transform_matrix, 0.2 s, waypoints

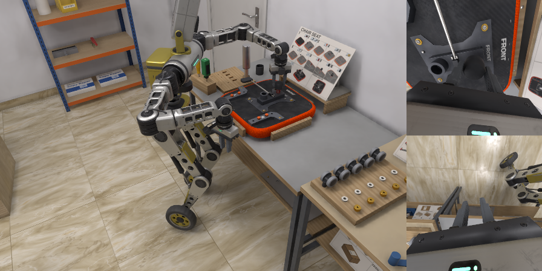R 354 -382 207, 1 1 -100, -87 49 0, 26. L 501 271 161, 0 0 -100, 93 36 0, 47. Base. Camera 636 -1413 1127, -27 74 -62, 95 29 -7
right matrix: -0.492 -0.870 0.009 0.354 -0.870 0.492 0.014 -0.382 -0.016 -0.001 -1.000 0.207; gripper: 0.026
left matrix: -0.359 0.933 0.000 0.501 0.933 0.359 -0.004 0.271 -0.004 -0.001 -1.000 0.161; gripper: 0.047
base: 0.000 0.000 0.000

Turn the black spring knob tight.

right matrix: -0.492 -0.870 0.010 0.354 -0.870 0.492 0.014 -0.382 -0.017 -0.002 -1.000 0.208
left matrix: 0.104 0.995 -0.001 0.501 0.995 -0.104 -0.004 0.271 -0.004 -0.001 -1.000 0.161; gripper: 0.037
